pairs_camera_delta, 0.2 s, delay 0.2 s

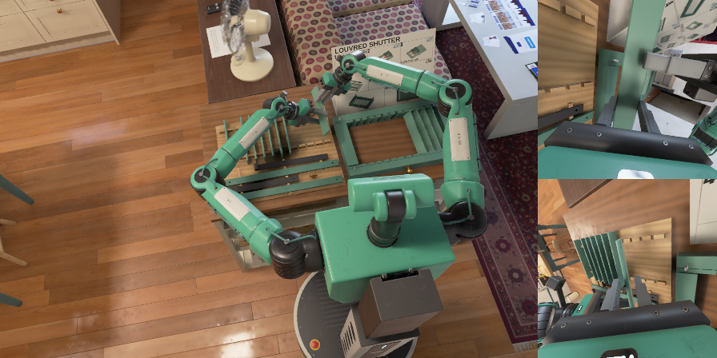R 207 -314 1636, -47 50 72, 86 11 49, 26. L 201 -238 1610, 86 11 49, 48 -49 -73, 39. Base. Camera 1504, -10 -46 -88

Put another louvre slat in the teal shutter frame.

R: position x=+0 y=+0 z=+1 grip=-26 | L: position x=+0 y=+0 z=+0 grip=-10 | base forward=+0 left=+0 turn_left=+0.0
